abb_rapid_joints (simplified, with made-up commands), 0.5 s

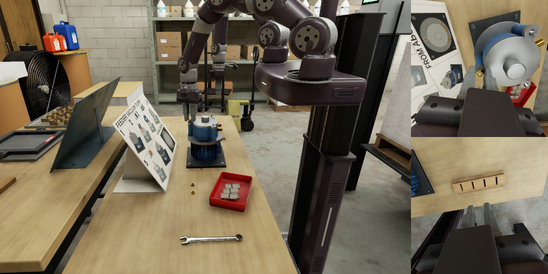R joints 46 37 11 126 2 6 -48, 272 -405 230, 1 0 -100, 1 -100 0, 20. L joints -39 53 17 80 0 30 -73, 414 -97 192, 0 0 -100, -93 37 0, 20. Torso joints 890. Base. Camera 373 894 534, -2 -92 -40, -100 3 -1
T_ROB_R: MoveAbsJ [45.7,37.1,10.8,126.2,2.3,5.6,-48.4], v10, fine, tool0;
T_ROB_R: g_MoveTo 20.3;
T_ROB_L: MoveAbsJ [-38.8,52.7,16.9,80.1,0.3,30.4,-73.1], v10, fine, tool0;
T_ROB_L: g_MoveTo 20.1;
Set_torso [890.1];
Set_base [0.0,0.0,0.0];

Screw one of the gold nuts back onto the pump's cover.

T_ROB_R: MoveAbsJ [45.7,37.1,10.9,126.2,2.3,5.6,-48.4], v10, fine, tool0;
T_ROB_L: MoveAbsJ [-38.8,52.9,17.1,79.3,0.3,31.2,-12.1], v10, fine, tool0;
Set_base [0.1,0.2,0.0];
